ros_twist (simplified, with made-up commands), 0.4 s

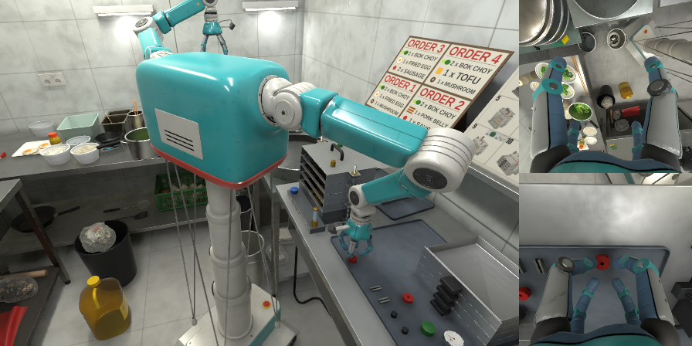R 152 -435 51, 0 1 -100, 99 17 1, 34, tips 0 -25 123, 23 0 123, 0 23 122, -23 0 123. L 396 416 536, 0 0 -100, 0 -100 0, 126, tips 0 73 123, 73 0 123, 0 -73 123, -73 0 123. Base. Camera -541 -649 746, 65 56 -52, 65 -76 -2

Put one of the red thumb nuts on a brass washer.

right_twist: {linear: {x: 0.003, y: -0.003, z: -0.001}, angular: {x: 0.00, y: 0.00, z: 0.00}}
right_gripper: {position: 0.035}
right_thumb: {thumb_x: 0.000, thumb_y: 0.000, thumb_z: 0.000}
right_index: {index_x: 0.000, index_y: 0.000, index_z: 0.000}
right_middle: {middle_x: 0.000, middle_y: 0.000, middle_z: 0.000}
right_ring: {ring_x: 0.000, ring_y: 0.000, ring_z: 0.000}
left_twist: {linear: {x: 0.000, y: 0.000, z: 0.000}, angular: {x: 0.00, y: 0.00, z: 0.00}}
left_gripper: {position: 0.126}
left_thumb: {thumb_x: 0.000, thumb_y: 0.000, thumb_z: 0.000}
left_index: {index_x: 0.000, index_y: 0.000, index_z: 0.000}
left_middle: {middle_x: 0.000, middle_y: 0.000, middle_z: 0.000}
left_ring: {ring_x: 0.000, ring_y: 0.000, ring_z: 0.000}
cmd_vel: {linear: {x: 0.000, y: 0.000}, angular: {z: 0.000}}
